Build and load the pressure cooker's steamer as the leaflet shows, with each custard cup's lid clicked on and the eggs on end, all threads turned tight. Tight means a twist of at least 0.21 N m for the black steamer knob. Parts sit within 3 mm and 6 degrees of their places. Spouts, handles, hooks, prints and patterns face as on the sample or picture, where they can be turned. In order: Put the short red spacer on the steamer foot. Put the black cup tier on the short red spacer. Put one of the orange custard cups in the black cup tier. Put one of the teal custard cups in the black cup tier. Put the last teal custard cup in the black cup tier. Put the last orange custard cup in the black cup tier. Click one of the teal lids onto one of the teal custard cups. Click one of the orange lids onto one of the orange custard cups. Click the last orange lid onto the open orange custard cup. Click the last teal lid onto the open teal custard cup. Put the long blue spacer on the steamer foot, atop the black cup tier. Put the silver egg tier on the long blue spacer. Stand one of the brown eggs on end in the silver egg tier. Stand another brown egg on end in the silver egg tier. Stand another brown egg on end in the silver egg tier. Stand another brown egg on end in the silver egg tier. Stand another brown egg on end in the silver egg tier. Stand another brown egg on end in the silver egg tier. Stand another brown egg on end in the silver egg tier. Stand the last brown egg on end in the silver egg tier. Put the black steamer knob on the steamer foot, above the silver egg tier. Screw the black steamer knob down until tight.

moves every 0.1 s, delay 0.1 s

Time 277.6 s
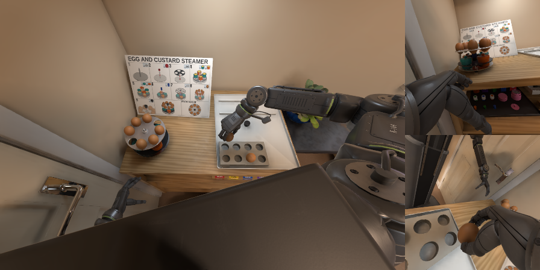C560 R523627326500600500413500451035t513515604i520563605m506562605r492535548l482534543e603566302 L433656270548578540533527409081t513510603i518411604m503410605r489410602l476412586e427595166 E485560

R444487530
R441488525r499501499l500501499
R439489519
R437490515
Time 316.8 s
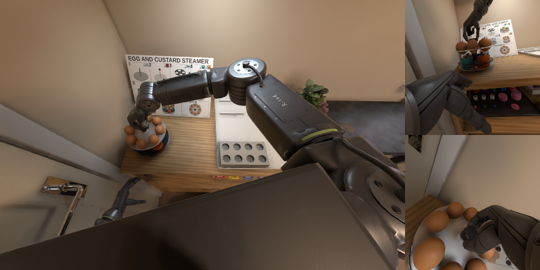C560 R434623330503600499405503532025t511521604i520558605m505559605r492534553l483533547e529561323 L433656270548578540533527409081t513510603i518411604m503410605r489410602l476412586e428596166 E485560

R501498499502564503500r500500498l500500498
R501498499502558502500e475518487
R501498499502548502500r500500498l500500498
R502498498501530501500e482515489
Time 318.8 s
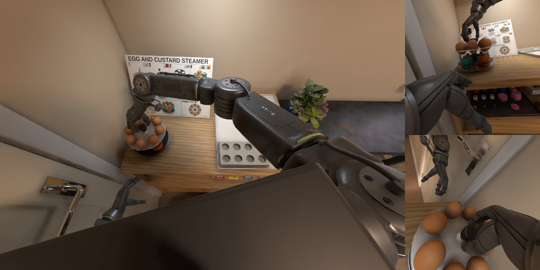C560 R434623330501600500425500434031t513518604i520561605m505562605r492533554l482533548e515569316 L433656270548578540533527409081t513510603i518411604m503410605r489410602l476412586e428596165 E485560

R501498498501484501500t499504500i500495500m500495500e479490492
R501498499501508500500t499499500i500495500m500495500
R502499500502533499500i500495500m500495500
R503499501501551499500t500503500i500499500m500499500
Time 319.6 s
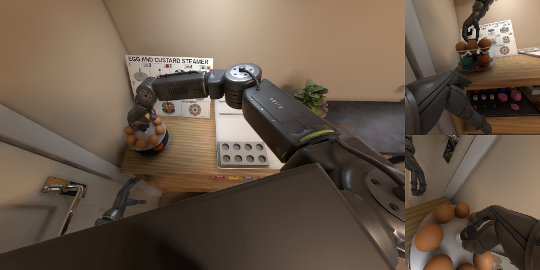C560 R434624330502600501400502498025t512520604i520558605m505559606r492534553l482533548e527560323 L433656270548578541533527409081t513510603i518411604m503410605r489410602l476412586e428596166 E485560

R502499498500557502500r500500498l501500498e503512499
R502498499501561502500r500500498
R502498500502564502500t504512497r500500498l500500498
R502498499502560502500e472511488
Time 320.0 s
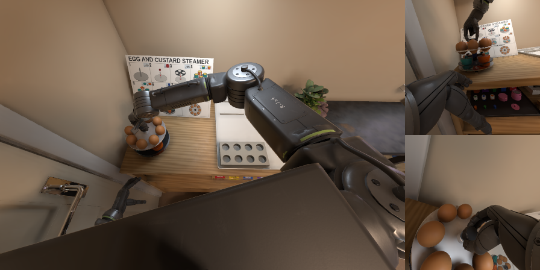C560 R434624329502600498423502563025t512521604i520558605m505559606r492534551l483533546e526564322 L434656270548578540533527409081t513510603i518411604m503410605r489410602l476412586e429596165 E485560

R502498499502547502500t501509498i499492498m500492497r500500498l500500499
R502498499502511501500t500503499i500497499m500497499r499500500
R502498499501474500500t499500500i500501500m500501500r500500501l500500501
R502498499500447500500t499499500m500502500e526489512
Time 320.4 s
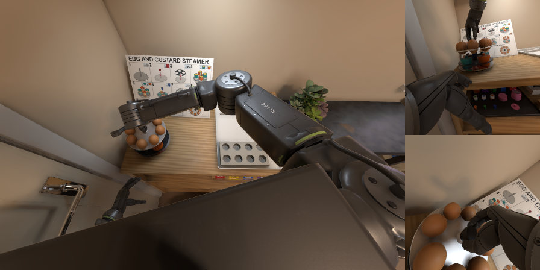C560 R434624329501600499440501580027t512520604i520559605m505560606r492534551l482533546e523565321 L434656270548578540533527409081t513510603i518411604m503410605r489410602l476412586e429596166 E485560

R502499499500437500500t499498500i500502500m500502500
R502499499500436500500t500497500i500501500m500502500
R500498500500438501500t500497500i500502500m500502500
R500497501500440501500
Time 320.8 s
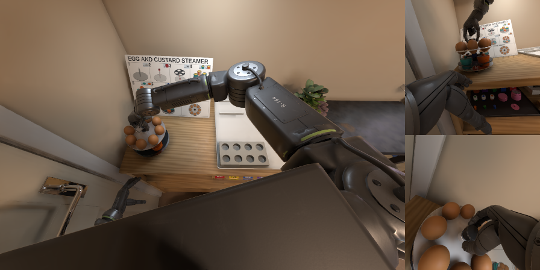C560 R434623329503600500402503518033t512517604i520562606m505563606r492534551l482533547e529561323 L433655270548578540533527409081t513510603i518411604m503410605r489410602l476412586e428595165 E485560

R500497501499440502500
R500498501499440502500r500500502l500500501
R500499499499440502500t501499500
R500499497499447502500t501505500i500494499m501494499r499500504l500500503e450500477
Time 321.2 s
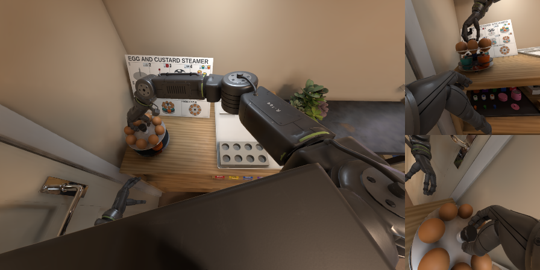C560 R434623330501600500418501442035t512516604i520563606m505563606r492534553l482533547e520568319 L433655270548578540533527409081t513510603i518411604m503410605r489410602l476412586e428595165 E485560

R500499497499459501500t501504500l500500503
R501498498500479501500t500504501i500494500m500494500
R501498499501503500500t500499500i500496500m500495500
R502499500502528499500i500496500m500495500
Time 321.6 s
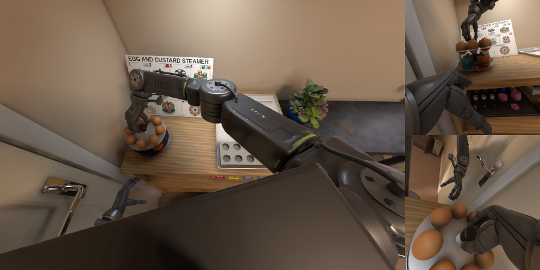C560 R434623330500600500434500425028t513517605i520557605m505557606r491534556l482533550e511567314 L434656270548578541533527409081t513510603i518411604m503410605r489410602l476412586e428596166 E485560

R503500501502548499500t500503499i499500500m500499499
R503499501501558501500t501510498i499498499m500497498r500500499l500500499e548485525
R503499500500560502500t501515497i499494498m499493497r500500497l501500498
R503499499500558502500t501516497i499490498m499490497e522471513
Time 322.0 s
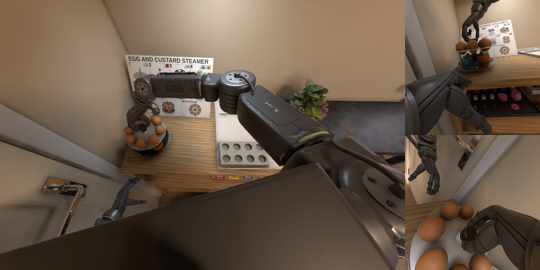C560 R434623330502600501401502486026t513520604i520558605m505558605r491534554l482533549e526563322 L433656270548578540533527409081t513510603i518411604m503410605r489410602l476412586e428596166 E485560

R502500497500557502500t501514497l501501498e513493505
R502499498500558502500r500500498l501500498e505510500
R501499499501561502500i498490497m500489496r500500498
R502498499502564502500r500500498l500500498
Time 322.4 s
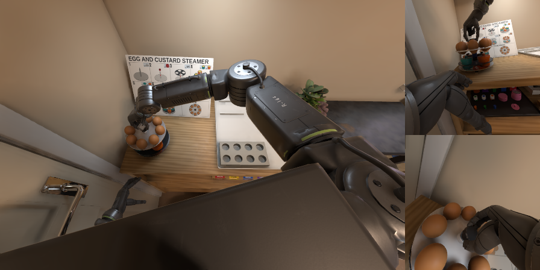C560 R434623329502600499410503544025t511521604i520558606m505559606r491534552l483533547e528562323 L433656270548578540533526409081t513510603i518411604m503410605r489410602l476412586e428595165 E485560

R502498499502560502500
R502498499502552502500r500500498l500500498
R502498499502536501500
Rr500501498l500501498
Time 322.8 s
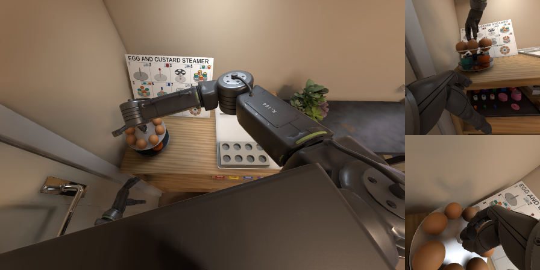C560 R434623329500600499454501589025t512520604i520558605m505558606r492534550l482533545e520567319 L434655270548578540533527409081t513510603i518411604m503410605r489410602l476412586e428595165 E485560

R502498499501507500500
hold
Rr500501498l500501499
R502498498501499500500t501511497i499492498m500491497r500501499
R502498499500482500500t500505499i500497499m500496499
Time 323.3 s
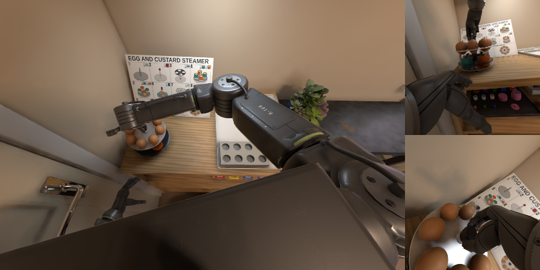C560 R434623329501600500459501591025t513520604i520558605m505558606r492535548l482535543e519567318 L434655270548578540533527409081t513510603i518411604m503410605r489410602l476412586e428595165 E485560

R502499499500461500500t500499500i500501500m500501500r500499501l500499501e523492511
R502499499500444500500t500499500
R502500499500436501500t500498500i500501500m500502500e528484513
R502500499499435501500t500497500i500501500m500502500
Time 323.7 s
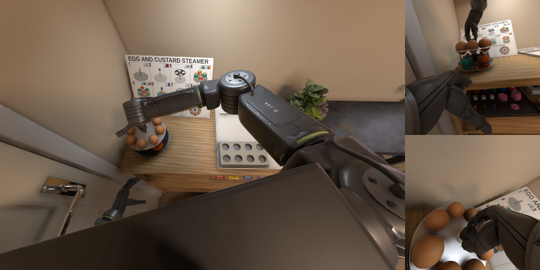C560 R434624329502600500423502564029t513519604i520561606m505560606r492534548l481534544e527564322 L433656270548578540533527409081t513510603i518411604m503410605r489410602l476412586e428596166 E485560

R501498500499437501500t500496500i500502500m500503500
R500496501500438502500t500498500m500502499
R500497501500439502500
R500498500499439502500r500500501l501500501
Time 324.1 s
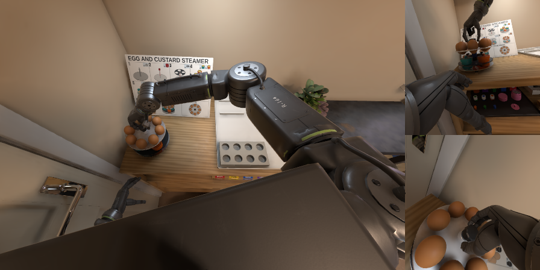C560 R434623330503600500400503494035t513516604i521563606m505564606r492534549l481534544e528565322 L433655270548578541533527409081t513510603i518411604m503410605r489410602l476412586e427595165 E485560

R500499499499440501500r500500503
R500499497498446502500t500505500i499493500m500495500r500499507l501499506e449502476
R500499497499458502500
Ri500493499m500495500
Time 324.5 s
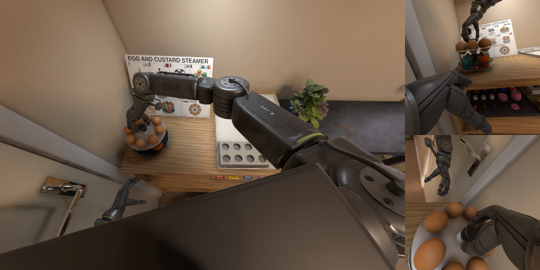C560 R434623330501600500427500432030t513518604i520560606m505561605r492533554l482533548e512568315 L433656270548578540533527409081t513510603i518411604m503410605r489410602l476412586e428595165 E485560

R501498499501501500500t499499500i500498499m500495500e501496501
R502499500502525499500m500495500
R502499501501546499500t499501500m500499500
R503499501501558500500t500507499i499496500m500498499r500501499
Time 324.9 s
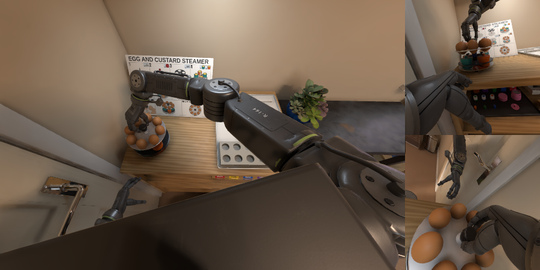C560 R434623330501600501424501436028t512517605i520558605m505557606r492533556l482533550e518567318 L434656270548578541533527409081t513510603i518411604m503410605r489410602l476412586e428595166 E485560

R503499500501560501500t501513498i499493499m500495498r500500498l500500498
R503499498500558502500t501516496i499490498m500491497r500500497e526476513
R502499498500558502500t501513496l501500498e514486507
R502499498500559502500r500500498l501500498
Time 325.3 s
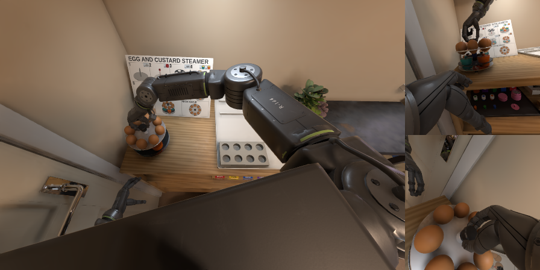C560 R434624330503600500400503501025t512521604i521558606m506559606r492534553l482533548e528561323 L433656270548578541533527409081t513510603i518411604m503410605r489410602l476412586e428596166 E485560

R502498499501562502500t503512497m499490496r500500498
R502498499502565502500r500500498l500500498
R501498499502561502500i498490497r500500498l500500498e474518487
R501498498502551502500t502510498i498492498m500492497e475522485
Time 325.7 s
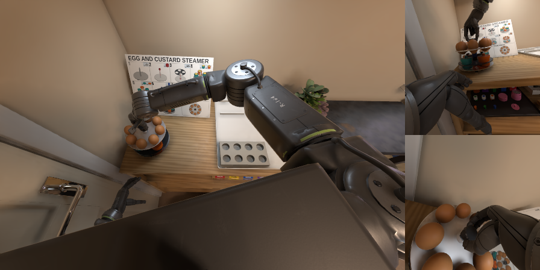C560 R434623329502600498427502568025t512521604i521558606m505559605r492533551l483533546e524563321 L434655270548578540533527409081t513510603i518411604m503410605r489410602l476412586e428595165 E485560

R502498499502518501500t501504499i499497499m500497499l501500500
R502498499501481500500t500501500i500501500m500501500r500500501l500500501
R502498499501451500500t500499500i500501500m500501500
R502499499500438500500t499499500i500502500m500502500l500500501
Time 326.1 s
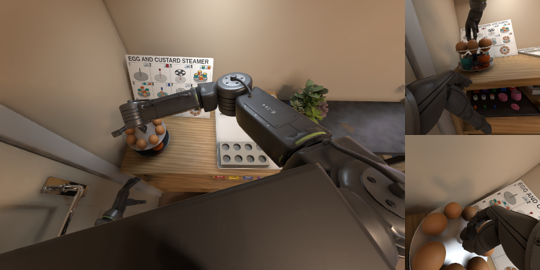C560 R434624330501600499436502577028t513519604i521559606m505560606r492533551l483533546e525566321 L434656270548578540533527409081t513510603i518411604m503410605r489410602l476412586e428595166 E485560

R502499499500435501500t499498500i500502500m500502500
R501499500499437501500t500497500i500502500m500503500
R500498501499438501500t500498500
R499497501499438502500
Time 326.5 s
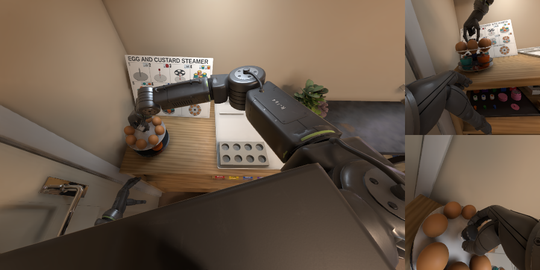C560 R434624329503600500401503511033t512517604i521562606m505564606r492533551l482533546e529565322 L433656270548578540533527409081t513510603i518411604m503410605r489410602l476412586e427595165 E485560

R500498500499438502500i500502500r500500501l500500501
R500498499499439502500t501499500i499501499r500500503
R500499497499446502500t501504500i499492499m500494499r500501504l500500504e449497477
R500499496499458501500i499494500l500500503
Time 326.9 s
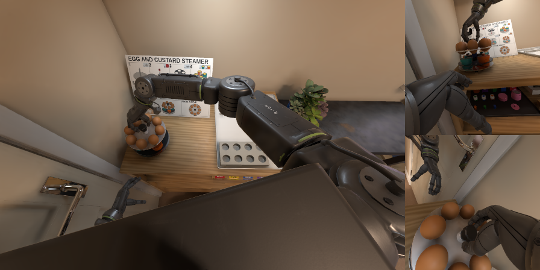C560 R434623330501600500418501442034t512517604i520563605m505564606r492533553l482533547e516569316 L433656270548578540533527409081t513510603i518411604m503410605r489410602l476412586e427595165 E485560

R501498498500479501500i500495500m500494500e473489488
R501498499501503500500t500499500i500501500m500495500
R502499501501528500500i500501500m500495500
R503499501501548500500t499503500i500498500m500499500
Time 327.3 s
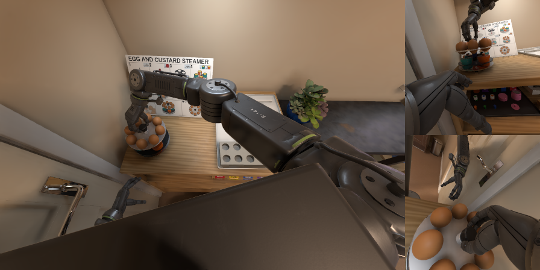C560 R434623330501600500431501427029t513517605i520559605m505557606r492534555l482533550e514567316 L434656270548578541533527409081t513510603i518411604m503410605r489410602l476412586e428595166 E485560

R503499500501558500500t500510498i499494499m500497498r500500499l500500499
R503499499501560501500t501514497i499492498m500493497r500500497l500500498
R502499498500558502500t501514497i499491498m500491497l501500498e522473512
R502499497500557502500t501512497l501500498e513489506
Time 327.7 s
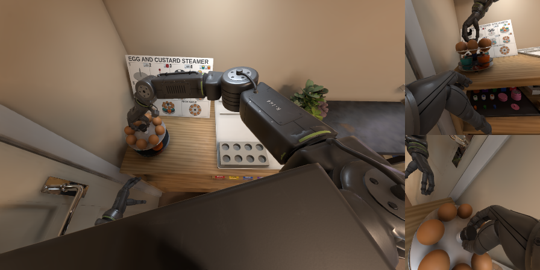C560 R434624330503600501401503486025t513521604i520558605m506558605r492534554l482533549e527560323 L433656270548578540533527409081t513510603i518411604m503410605r489410602l476412586e428595166 E485560

R502499498500557502500i498491498r499500498l501500498e505508500
R502498498501561502500m499491497r499500498l500500498
R502498499502564502500t504511498r500500498l500500498
R501498499502561502500e474513488
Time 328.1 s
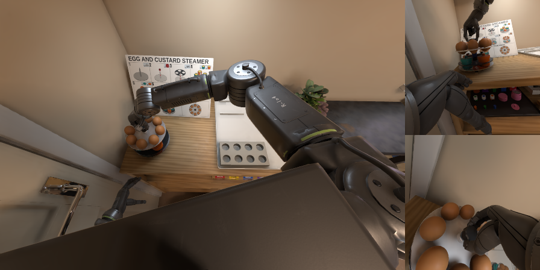C560 R434624329502600498415503552025t511521604i520558606m505559606r491534551l482533546e527564322 L433656270548578540533527409081t513510603i518411604m503410605r489410602l476412586e428595165 E485560

R501498499502553502500r500500498l500500498
R501498499502536501500
hold
Rt502512497r500501498l500501499
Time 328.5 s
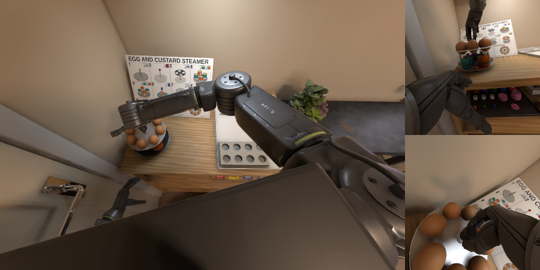C560 R434624330501600499457501590025t513521604i520558606m505558606r492534549l482533544e519567318 L434656270548578540533527409081t513510603i518411604m503410605r489410602l476412586e428595166 E485560

hold
hold
R502498499500479500500t501507498i499494498m500495498e512495507
R502499499500457500500t500501500i500499500m500499500r500500501
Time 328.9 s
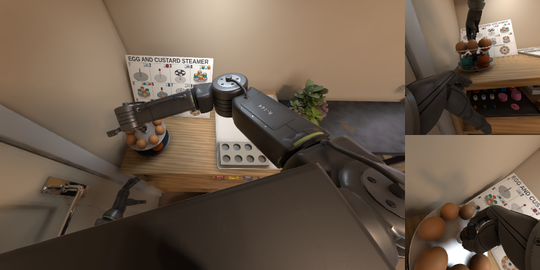C560 R434624329501600500458501591025t513521604i520558606m505558606r492535548l482534543e520566319 L433656270548578540533527409081t513510603i518411604m503410605r489410602l476412586e428596165 E485560

R502499499500440500500t500499500i500501500m500501500e532487515
R502499498499435500500t500499500i500501500m500502500
R502499499499436501500t500498500i500502500m500502500
R501499500499439501500t500497500i500502500m500502500
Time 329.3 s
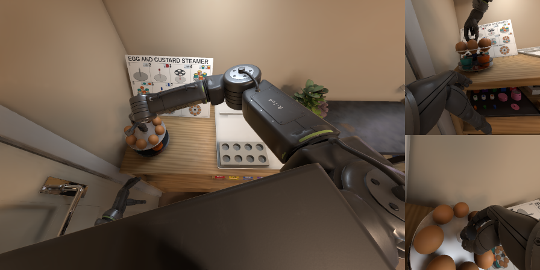C560 R434624329503600500410503544029t513519604i520561606m504561606r492535548l482534543e528562323 L433655270548578540533527409081t513510603i518411604m503410605r489410602l476412586e427595165 E485560

R500498501500441502500t500497500i500502499m500502499
R500498501499441502500i500502500
R500498500499440502500r500499501l500500501
R500499499499440501500m501500500r500498502
